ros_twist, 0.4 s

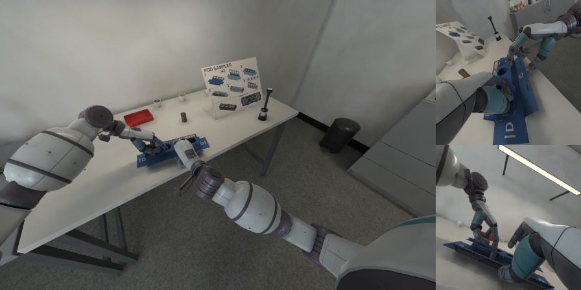R 701 -31 51, 71 23 -66, 68 -2 73, 32, tips 21 21 153, 22 93 155, 9 55 93. L 762 90 17, -17 3 -98, -25 96 7, 0, tips 44 -95 117, 40 -136 150, 7 -50 80. Base. Head -23 45. Camera 223 -31 539, 65 -27 -71, -39 -92 0

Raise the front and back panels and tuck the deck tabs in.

right_twist: {linear: {x: 0.070, y: -0.004, z: 0.021}, angular: {x: 0.00, y: 0.51, z: 0.00}}
right_gripper: {position: 0.038}
right_thumb: {thumb_x: -0.001, thumb_y: -0.011, thumb_z: 0.000}
right_index: {index_x: 0.000, index_y: 0.010, index_z: 0.000}
right_middle: {middle_x: 0.000, middle_y: 0.000, middle_z: 0.000}
left_twist: {linear: {x: 0.000, y: 0.000, z: 0.000}, angular: {x: 0.00, y: 0.00, z: 0.00}}
left_gripper: {position: 0.000}
left_thumb: {thumb_x: 0.000, thumb_y: -0.004, thumb_z: 0.000}
left_index: {index_x: 0.000, index_y: 0.000, index_z: 0.000}
left_middle: {middle_x: 0.000, middle_y: 0.000, middle_z: 0.000}
cmd_vel: {linear: {x: 0.000, y: 0.000}, angular: {z: 0.000}}
head: {pan: 0.00, tilt: 0.00}
